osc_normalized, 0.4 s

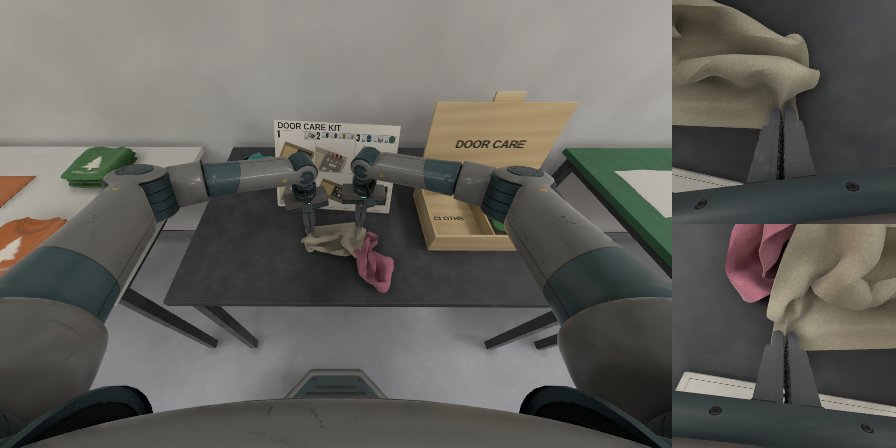R 657 -83 14, 0 0 -100, 4 100 0, 3. L 630 90 14, -1 0 -100, -32 95 0, 3. Base. Head 0 52. Camera 130 0 682, 61 0 -79, 0 -100 0

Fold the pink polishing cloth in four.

[0.001, 0.006, 0.036, -0.010, -0.015, 0.031, 0.91, 0.000, 0.007, 0.027, -0.004, -0.017, -0.029, 0.91, 0.000, 0.000, 0.000, 0.000, 0.000]
